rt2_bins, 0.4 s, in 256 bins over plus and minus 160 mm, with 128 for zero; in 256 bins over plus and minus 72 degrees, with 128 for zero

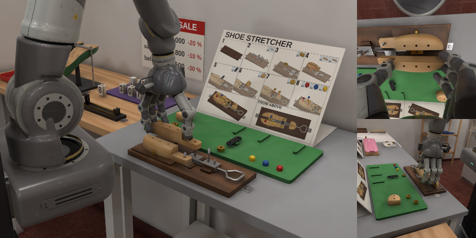R 432 130 81, 8 -6 -99, -17 98 -7, 106, tips 0 -62 176, 30 60 179, 0 67 178, -30 56 178. Camera -159 -745 547, 53 75 -39, 82 -57 1

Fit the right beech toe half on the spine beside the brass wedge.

0 127 128 123 128 128 128 103 128 128 128 128 128 128 128 128 128 128 128 128
